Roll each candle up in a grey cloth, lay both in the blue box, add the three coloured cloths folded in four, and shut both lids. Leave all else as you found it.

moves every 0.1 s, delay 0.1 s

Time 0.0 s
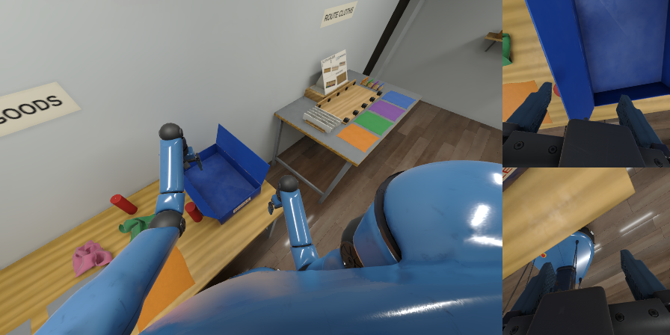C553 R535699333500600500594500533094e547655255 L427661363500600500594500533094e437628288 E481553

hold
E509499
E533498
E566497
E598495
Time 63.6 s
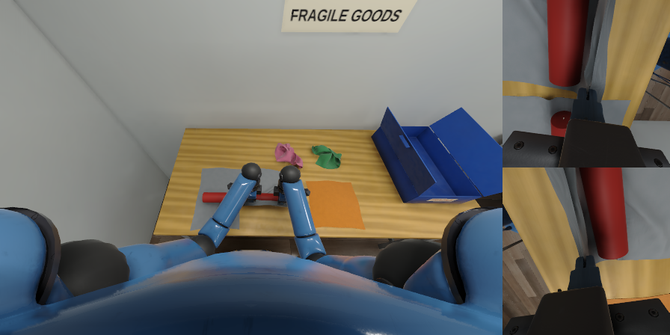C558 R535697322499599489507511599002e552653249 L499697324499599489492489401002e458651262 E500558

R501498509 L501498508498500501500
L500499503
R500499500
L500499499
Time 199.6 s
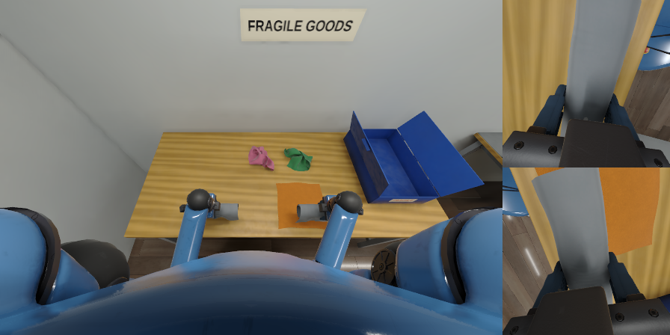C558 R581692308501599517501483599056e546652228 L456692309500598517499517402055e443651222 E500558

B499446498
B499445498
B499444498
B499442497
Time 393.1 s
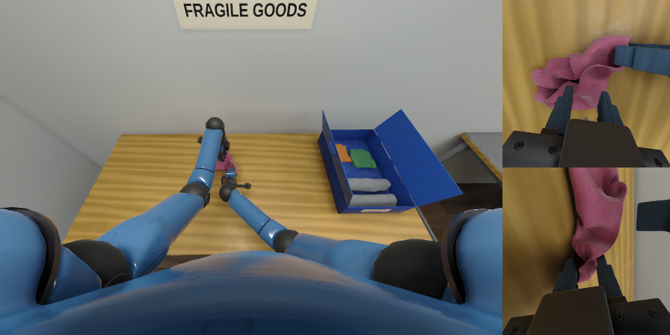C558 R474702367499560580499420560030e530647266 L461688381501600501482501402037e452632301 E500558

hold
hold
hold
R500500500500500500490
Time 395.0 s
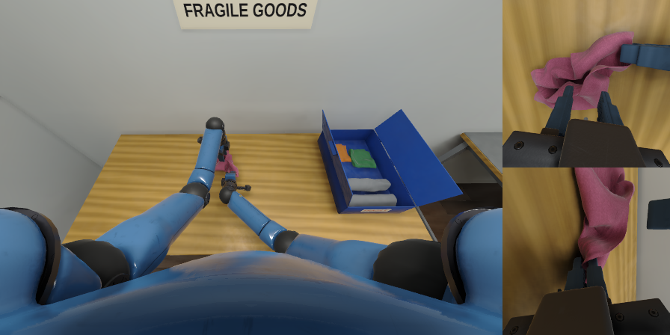C558 R474704365499560580500420560008e530648265 L461688381501600501482501402037e452632301 E500558

L502518498500510501500
L502520499500509501500
L501520499499506500500
L500518500500503500500
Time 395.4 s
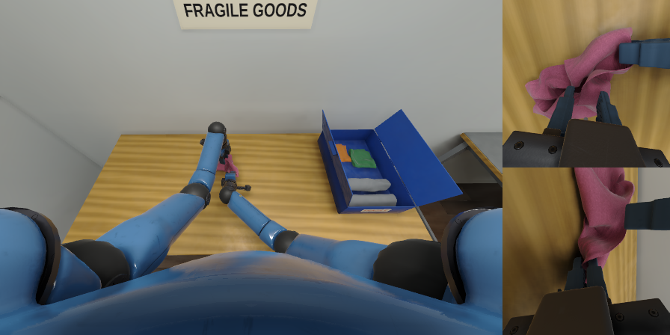C558 R474704365499560580500420560008e530648265 L462695380500600501469500405034e453632301 E500558

L500513500
L501508500
L500503500
hold
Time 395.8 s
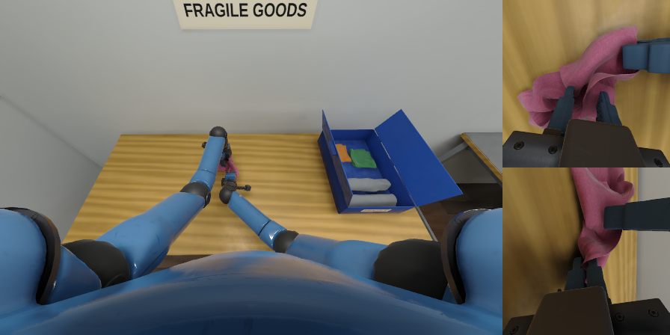C558 R474704365499560580500420560008e530648265 L462701380500600500466500406034e453632301 E500558

L500500500500500500490
hold
hold
hold
hold
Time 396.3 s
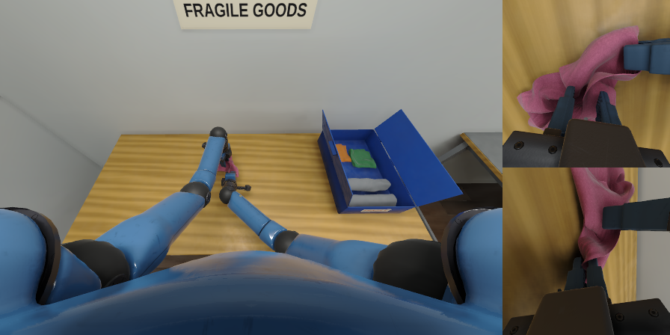C558 R474704365499560580500420560008e530648265 L462701380500600500466500406026e453632302 E500558

hold
L500499500500500500490
L500499501500500500490
L501500502500500500493
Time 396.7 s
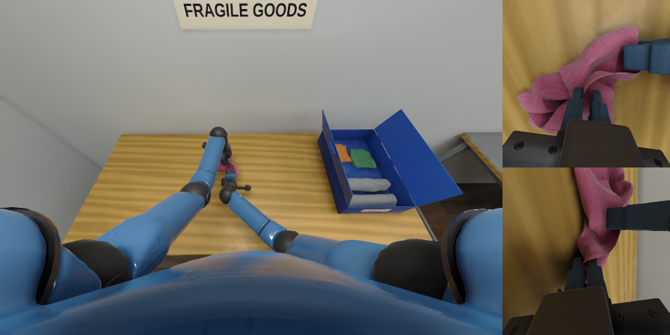C558 R474704365499560580500420560008e530648265 L462701381500600500466500406014e453632302 E500558

L502500504500500500493
L502499505500500500495
L502499505
L501500503
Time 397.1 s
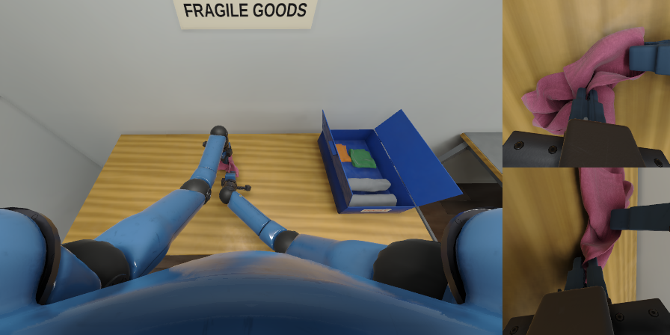C558 R474704365499560580500420560008e530648265 L463701382500600500466500406004e453630303 E500558

hold
hold
hold
hold
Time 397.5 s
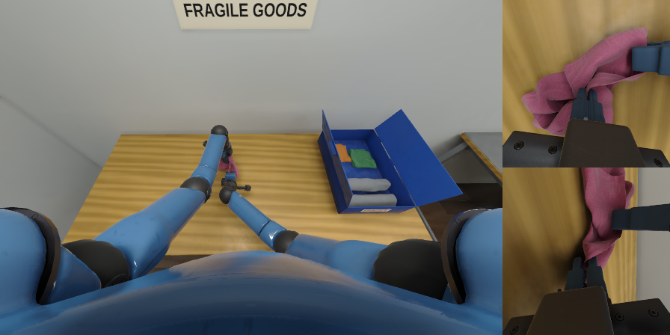C558 R474704365499560580500420560008e530648265 L463701383500600500466500406003e453629305 E500558

hold
R504495499 L499496498501498500500
R509489498 L497491496501496499500
R515484496499500500500 L496486493502494499500
R518480496498500500500 L496483490503492498500
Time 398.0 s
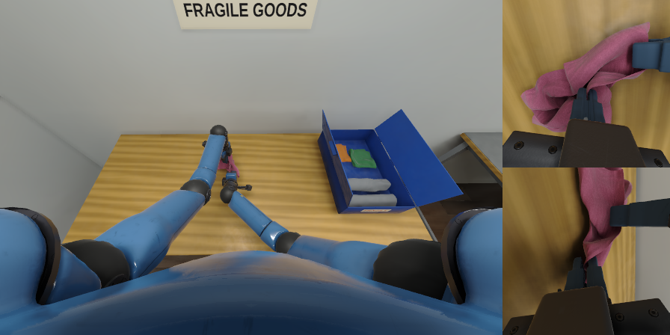C558 R476702365499561580500420561008e532648264 L462699382500600501469501405003e453631302 E500558

R519479495498499500500 L498482488504492498500
R520480494498499501500 L501482488505493497500
R520480494497499501500 L504482488506493497500
R519480494496499501500 L505482487506493497500
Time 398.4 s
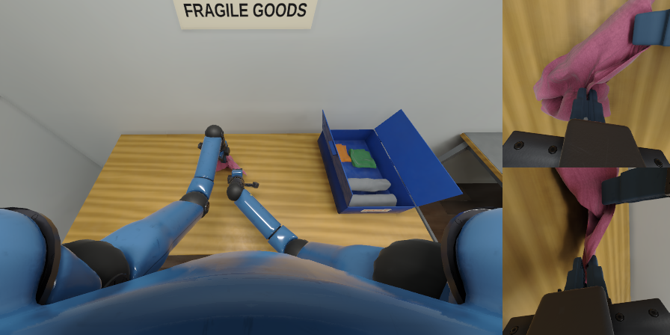C558 R484693363497563578500422563008e540651259 L462692377504600508480508402003e451638294 E500558

R519481493496499501500 L506482486506494497500
R519481493496498501500 L507481486507495497500
R519480494496499501500 L508481486508495498500
R518479494496500501500 L509481486508496499500
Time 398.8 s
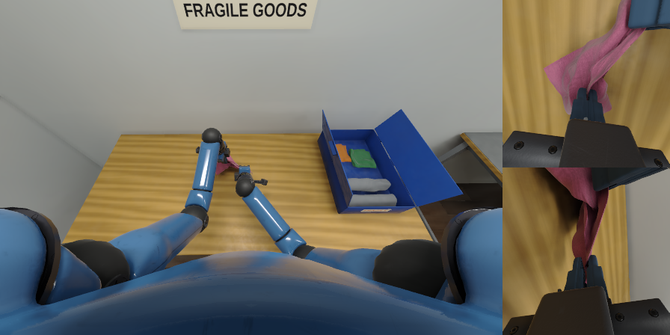C558 R491685360493567574499426567008e545652254 L465683371508598518490518402003e451644283 E500558

R517479493495499501500 L510480486508496499500
R516479493495499501500 L511480486509496498500
R516479494495500500500 L510480486509497498500
R516480495495500500500 L510481487508497499500
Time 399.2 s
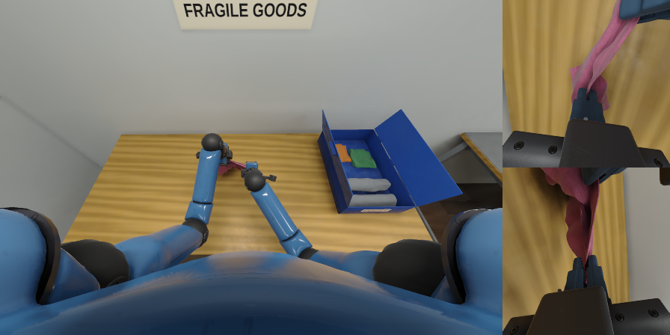C558 R498675358490572569499431572008e547653253 L470675365510595530496531405002e451648273 E500558

R513484496496500500500 L508485489507497499500
R509489497497500500500 L505489493505498500500
R505494499 L502495497
hold
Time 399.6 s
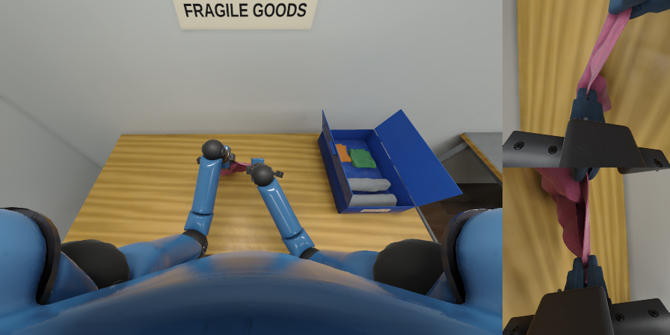C558 R503668356488576564499435576008e548653254 L474668360511591540500540409002e451650267 E500558

hold
hold
hold
hold
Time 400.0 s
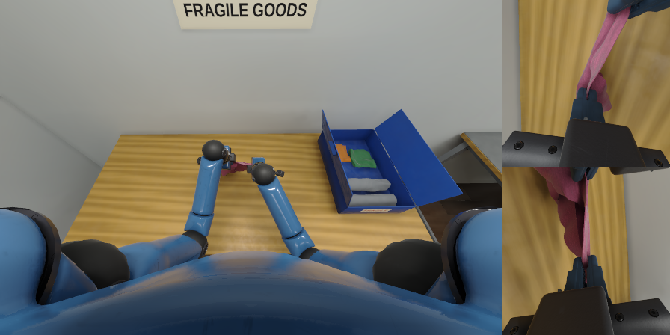C558 R503668355488576564499436577008e548653253 L474667359511591540500540409002e452650266 E500558

L499500501
hold
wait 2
R502495499500501499500 L501501498500499496500
R502490498500502498500 L503502494500499492500
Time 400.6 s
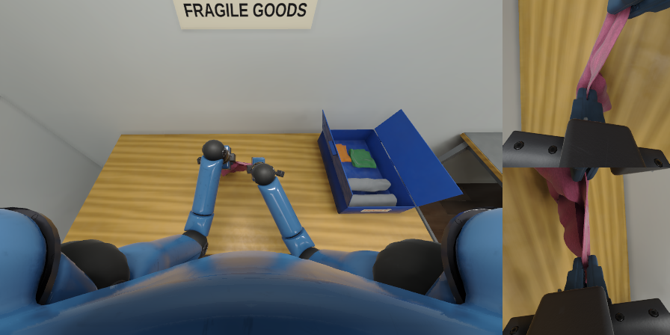C558 R503668355489576564499436577008e548653254 L474667359512591540501540409002e451650266 E500558

R501484496500503497500 L505503490500500488500
R500480496500503497500 L507503488499500485500
R501480496500503497500 L508502488499500484500
R501481496500503497500 L510501490499500483500
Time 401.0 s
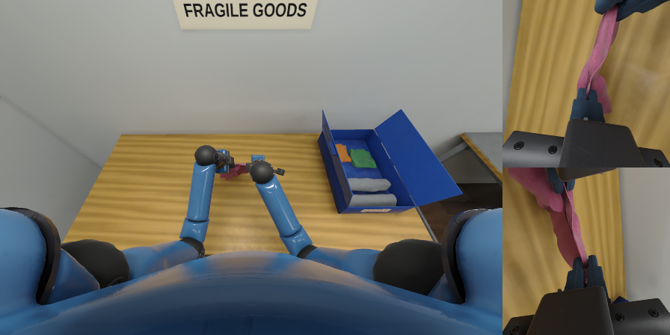C558 R504660354494576564499436577008e546652256 L477668355529587540509539408002e449652261 E500558

R501482496500503497500 L511498493500499483500
R501483496500503497500 L511496495500499483500
R501484496501503497500 L512496496500500483500
R501485496501502497500 L512496496500500483500
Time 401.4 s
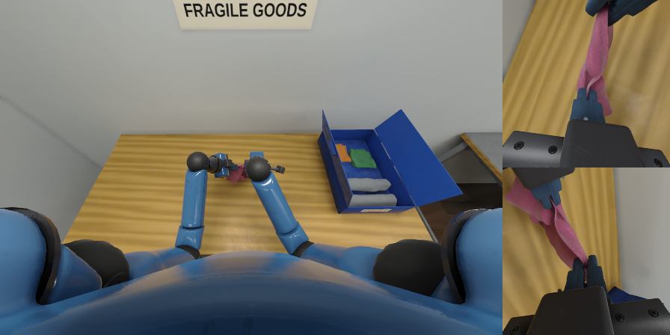C558 R504653352500576564500436576008e543652259 L482667352550577540519535408002e447653255 E500558

R502485496500502497500 L512495496500500483500
R501484495500502497500 L512494496500500483500
R501484495501502497500 L513494496500500483500
R501484496501503498500 L514492496501500483500
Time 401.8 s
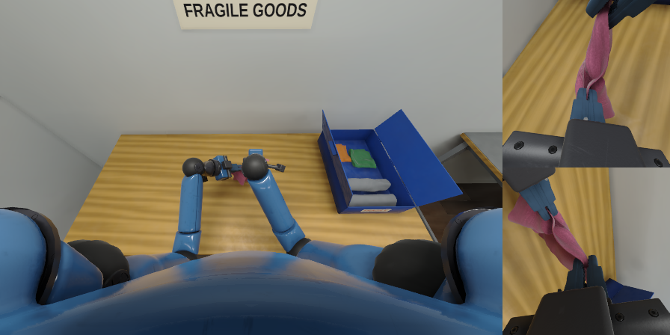C558 R505646350505576565499435576008e540651261 L487665350568562540528529408002e446653251 E500558

R502485496501503498500 L515491496501500483500
R502485496501502497500 L515490495500500483500
R502485496501502497500 L515489496500500483500
R502485495501503497500 L515489496500500483500
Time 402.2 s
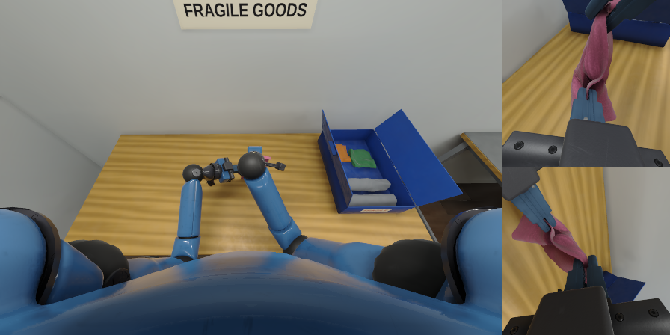C558 R506640348511574566499434575008e538650263 L494661348581542540534522408002e446653247 E500558

R502485495501503497500 L516489495500500483500
R502485496502502497500 L515489496500500484500
R501488497 L511491497500500487500
R501492497500501499500 L508494497500500491500
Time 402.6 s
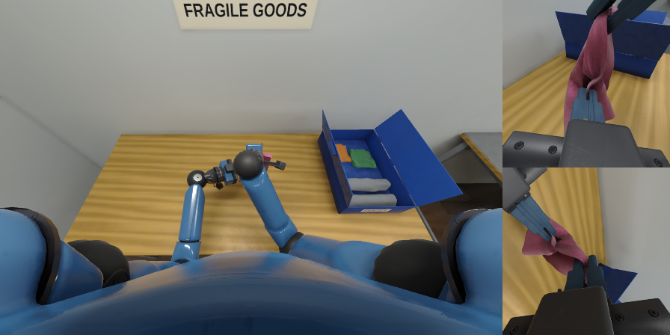C558 R507633346516572567499432573008e534649265 L500656347589521540538513408002e446653244 E500558

hold
R500498500
hold
hold
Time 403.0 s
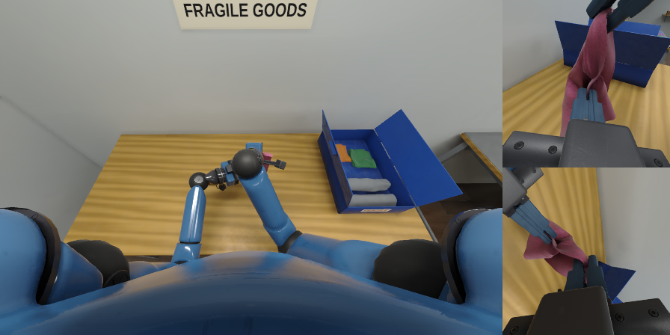C558 R507632346517572567499432574008e533648266 L502655346590516540539511408002e446653243 E500558

hold
R500500499501500500500
hold
hold
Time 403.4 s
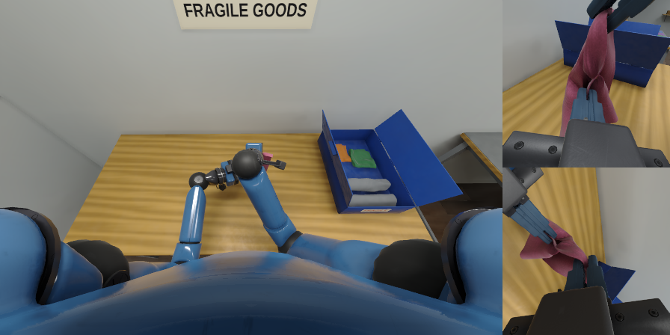C558 R507632346517572567499432573008e533648266 L502655346590516540539511408002e446653243 E500558

hold
hold
hold
hold
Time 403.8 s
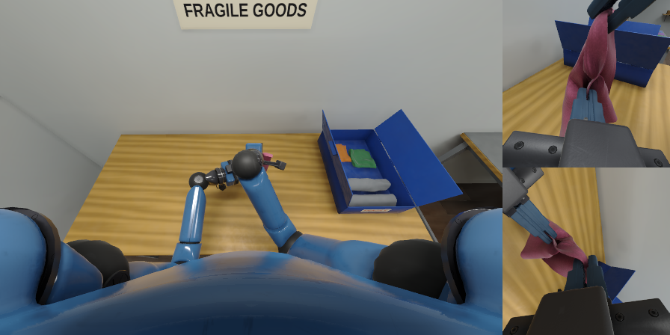C558 R507632346517572567499432573008e533648266 L502655346590516540539511408002e446653243 E500558

hold
hold
hold
hold
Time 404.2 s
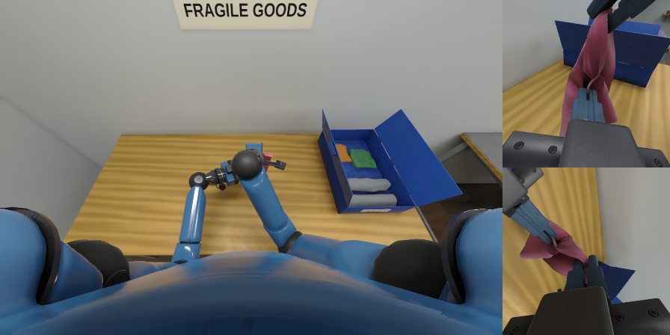C558 R507632346517572567499432573008e533648266 L502655346590516540539511408002e446653243 E500558

hold
hold
hold
hold
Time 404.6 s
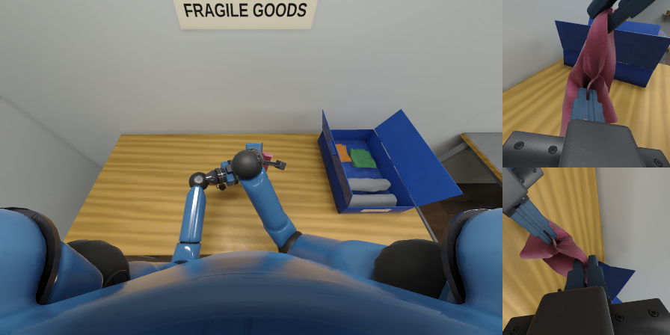C558 R507632346517572567499432573008e533648266 L502655346590516540539511408002e446653243 E500558

hold
L500500500500500500520
hold
hold
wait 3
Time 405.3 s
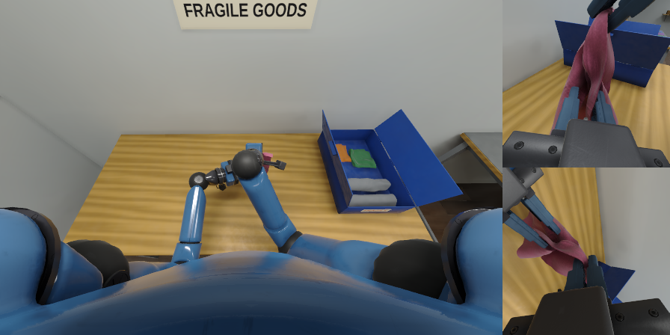C558 R507632346517572567499432573008e533648266 L502655346590516540539511408022e446653243 E500558

hold
hold
hold
hold
